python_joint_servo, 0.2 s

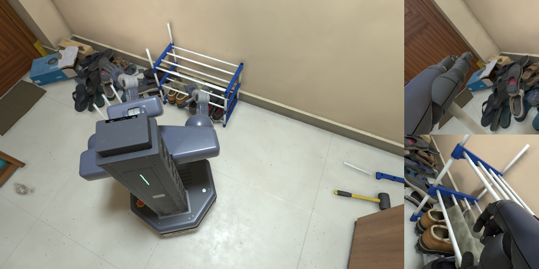R joints 7 14 5 107 25 -70 -27, 538 -201 354, 31 11 -94, 90 28 33, 20, tips 17 22 107, 17 71 108, 6 44 74, -10 41 66, -22 39 60. L joints -26 46 15 89 -52 -78 29, 636 199 510, 39 27 -88, -73 -50 -47, 29, tips 55 -104 74, 27 -143 97, 4 -153 102, -18 -145 97, -40 -123 85. Torso joints 20. Base. Camera -440 -174 1586, 48 -4 -88, -18 -98 -5
right.servo_j([0.127, 0.238, 0.081, 1.863, 0.442, -1.219, -0.468])
right.gripper.move(0.020)
right.move_thumb(0.017, 0.022, 0.107)
right.move_index(0.017, 0.071, 0.108)
right.move_middle(0.006, 0.044, 0.074)
right.move_ring(-0.010, 0.041, 0.066)
right.move_little(-0.022, 0.039, 0.060)
left.servo_j([-0.459, 0.808, 0.255, 1.558, -0.901, -1.357, 0.499])
left.gripper.move(0.029)
left.move_thumb(0.055, -0.104, 0.074)
left.move_index(0.027, -0.143, 0.097)
left.move_middle(0.004, -0.153, 0.102)
left.move_ring(-0.018, -0.145, 0.097)
left.move_little(-0.040, -0.123, 0.085)
torso.move(0.020)
base.move(0.000, 0.000, 0.000)

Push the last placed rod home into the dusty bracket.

right.servo_j([0.127, 0.237, 0.081, 1.862, 0.442, -1.218, -0.468])
right.move_index(0.016, 0.071, 0.108)
right.move_middle(0.007, 0.044, 0.074)
right.move_little(-0.021, 0.039, 0.060)
left.servo_j([-0.460, 0.785, 0.256, 1.555, -0.899, -1.340, 0.518])
left.move_ring(-0.018, -0.145, 0.098)
